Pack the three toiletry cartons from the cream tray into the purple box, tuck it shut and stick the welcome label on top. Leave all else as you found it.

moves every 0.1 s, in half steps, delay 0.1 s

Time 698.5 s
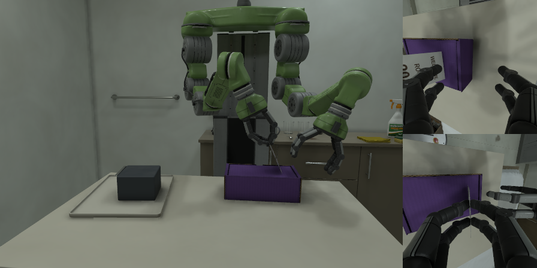C510 R546542470545589494588454489000t518495645i518507646m482507646r482495645e501517541 L579556465458591506590542487097t519556647i518443647m482443647r482557647e594518535

R465542508t500508496r500512495 L497498505500498500500
R465538508m500484492
R469538507 L497500503
R474536505i500487494m500485492r500513494 L485506506500498500500
R481532505 L471512508
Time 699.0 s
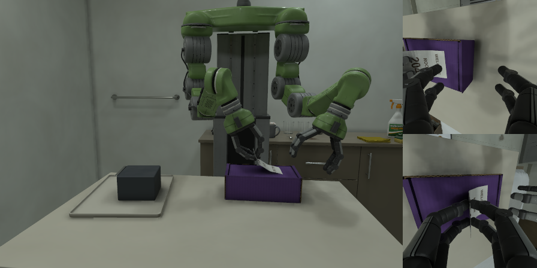C510 R538552471545589495588454489000t518494645i518506645m482506646r482495645e497523546 L579556465458591505590542488097t519556647i518443647m482443647r482557647e594519536

R486524504 L458516507
R492514502 L451520509e486514510
L455524508
L461528509
L474530505
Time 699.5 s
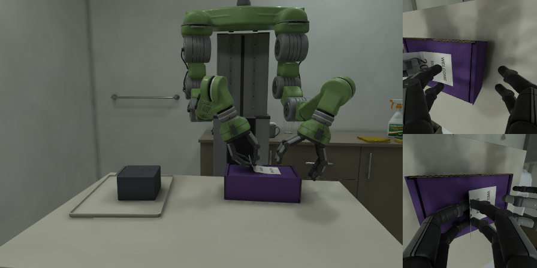C510 R535558471545589495588454489000t518494645i518506646m482506646r482495645e496525548 L567562467458591505590542489097t519556647i518443647m482443647r482557647e591523538

L486528504
L494524502
L499520502
L499514502
R499500502 L499512502m500501500
